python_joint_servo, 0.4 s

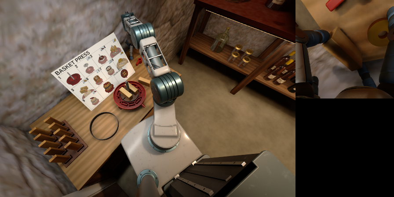R joints 33 -25 64 47 17 57 -61, 759 -227 51, 14 -18 -97, 79 62 0, 82, tips 0 -50 157, 102 0 153, 0 51 157, -104 0 152. Torso joints 585. Base. Camera -4 129 738, 40 -25 -88, -52 -85 0
arm.servo_j([0.571, -0.443, 1.124, 0.827, 0.305, 1.000, -1.068])
arm.gripper.move(0.082)
arm.move_thumb(0.000, -0.050, 0.157)
arm.move_index(0.102, 0.000, 0.153)
arm.move_middle(0.000, 0.051, 0.157)
arm.move_ring(-0.104, 0.000, 0.152)
torso.move(0.585)
base.move(0.000, 0.000, 0.000)

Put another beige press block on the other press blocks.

arm.servo_j([0.672, -0.587, 0.830, 1.124, 0.363, 1.074, -1.113])
arm.gripper.move(0.067)
arm.move_thumb(0.000, -0.035, 0.155)
arm.move_index(0.097, 0.000, 0.156)
arm.move_middle(0.000, 0.027, 0.152)
arm.move_ring(-0.098, 0.000, 0.155)
